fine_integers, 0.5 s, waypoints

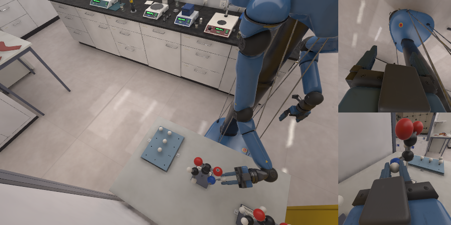R 524 -259 171, 22 -98 1, -96 -21 16, 26. L 81 216 63, 0 0 -100, 0 -100 0, 94. Base. Camera 677 -455 1002, -52 -12 -84, -12 99 -6
52351,-25889,17120,14195,-9630,12540,2575,8138,21566,6280,31406,33,40,9400,0,0,0

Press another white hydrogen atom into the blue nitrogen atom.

52716,-28214,16291,14210,-9629,12560,0,7985,21894,6185,31366,33,68,9400,-7,24,15
